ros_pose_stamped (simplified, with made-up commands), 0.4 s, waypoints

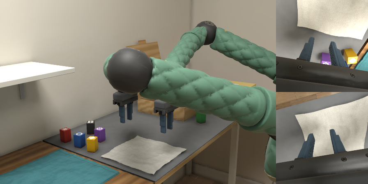R 496 286 118, 0 -1 -100, 0 100 -1, 37. L 697 290 118, 0 -1 -100, -1 100 -1, 37. Base. Camera -120 1277 564, 59 -77 -25, -80 -60 -1
right_pose: {position: {x: 0.4963, y: 0.2859, z: 0.1181}, orientation: {x: 0.001, y: -1.000, z: 0.005, w: 0.001}}
right_gripper: {position: 0.0373}
left_pose: {position: {x: 0.6969, y: 0.2895, z: 0.1175}, orientation: {x: -0.003, y: 1.000, z: -0.004, w: 0.001}}
left_gripper: {position: 0.0369}
base: {forward: 0.0000, left: 0.0000, turn_left: 0.000}

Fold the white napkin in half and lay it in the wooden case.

right_pose: {position: {x: 0.4834, y: 0.3219, z: 0.1026}, orientation: {x: 0.006, y: -1.000, z: 0.001, w: -0.003}}
left_pose: {position: {x: 0.6852, y: 0.3263, z: 0.1021}, orientation: {x: 0.001, y: 1.000, z: 0.000, w: -0.001}}
